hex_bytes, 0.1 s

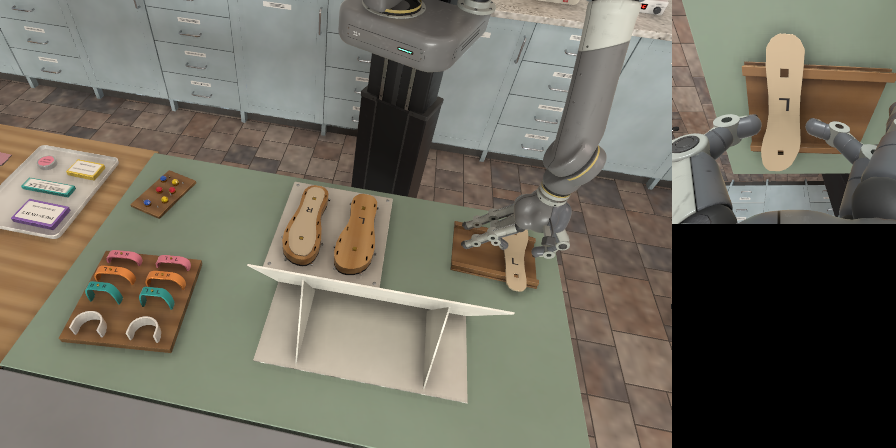R 475 797 650, -1 100 0, -97 -1 24, 53, tips 0 -39 162, 30 124 157, 0 37 164, -30 125 157. Base. Camera 847, 4 75 66, 100 -6 0

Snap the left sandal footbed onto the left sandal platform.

80480586C82280C806A73800800800800800800800800800800800800800800800
